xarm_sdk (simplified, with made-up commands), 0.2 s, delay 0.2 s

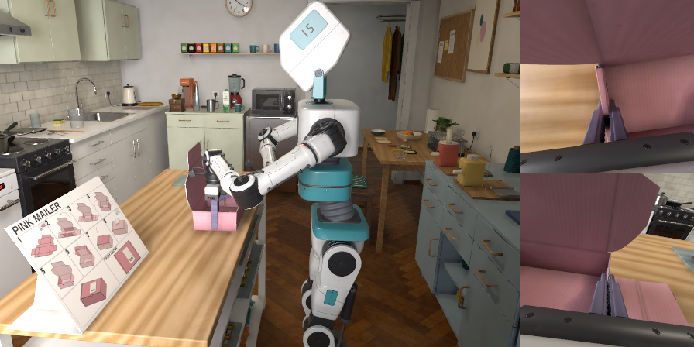R 476 -126 42, 89 0 -45, 0 -100 0, 2. L 444 114 25, 1 0 -100, 0 -100 0, 9. Base. Camera 163 1542 640, 8 -96 -28, -100 -8 0
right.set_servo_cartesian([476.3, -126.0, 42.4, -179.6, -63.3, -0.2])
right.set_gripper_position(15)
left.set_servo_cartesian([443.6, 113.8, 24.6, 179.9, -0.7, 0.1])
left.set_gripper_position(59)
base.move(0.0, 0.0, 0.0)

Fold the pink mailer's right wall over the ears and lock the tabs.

right.set_servo_cartesian([477.3, -126.2, 39.5, -179.5, -62.8, -0.3])
right.set_gripper_position(268)
left.set_servo_cartesian([441.8, 114.1, 17.6, 180.1, 0.2, 0.2])
left.set_gripper_position(41)
